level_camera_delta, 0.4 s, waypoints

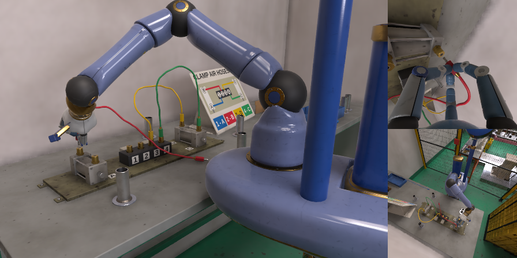R -354 286 908, -35 63 69, -38 -77 51, 6, tips 0 -9 141, 10 4 143, -13 3 143. Base. Camera 428, 0 29 96, 100 1 0

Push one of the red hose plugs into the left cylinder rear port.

R498508500513499498494t500501500i490497495m510499495 B500500500
